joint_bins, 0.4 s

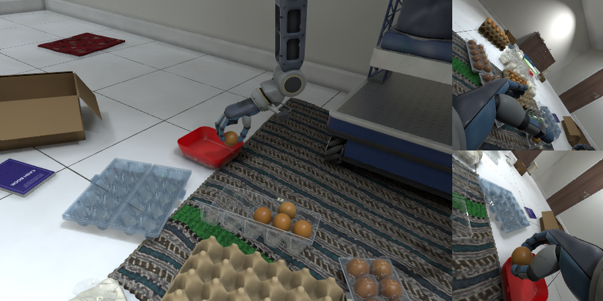R joints 42 77 -2 113 6 -56 1, 538 -474 129, 9 -15 -98, 64 -75 17, 34, tips 13 15 104, 20 61 105, 6 62 105, -8 36 47. L joints 34 94 10 112 -79 -84 76, 566 53 225, 11 -98 13, -98 -9 18, 81, tips 13 10 103, 18 -89 104, 3 -89 105, -11 -90 102. Torso joints 25. Camera 1249 -39 592, -72 -45 -52, -57 82 7

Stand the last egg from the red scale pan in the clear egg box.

146 137 153 134 111 105 164 62 128 128 128 128 128 128 128 128 128 128 128 128 128 128 128 128 128 128 128 255 128 128 128 128 128 128 128 128 128 128 128 128 128
